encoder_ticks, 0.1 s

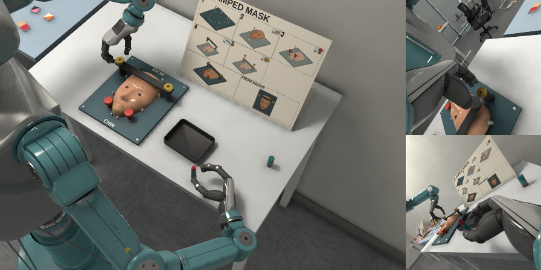R joints -1 43 2 67 136 -82 -24, 353 -335 58, -20 98 -8, 98 20 0, 31, tips 16 25 124, 23 70 125, 6 71 125. L joints 87 15 -97 63 110 -108 -140, 448 137 99, 0 0 -100, 98 -19 0, 35, tips 15 -22 124, 24 -72 125, 7 -72 126. Torso joints 350. Base. Camera -46 -733 1154, 38 38 -84, 72 -69 2
2037,2539,2074,2810,3597,1113,1778,31,16,25,124,23,70,125,6,71,125,3036,2215,948,2767,3294,823,453,35,15,-22,124,24,-72,125,7,-72,126,350,0,0,2048

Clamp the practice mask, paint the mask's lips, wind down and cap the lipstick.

2020,2525,2073,2839,3589,1135,1777,23,16,33,122,23,66,124,6,67,124,3036,2215,948,2768,3294,823,453,36,15,-22,124,24,-72,125,7,-72,126,350,0,0,2048
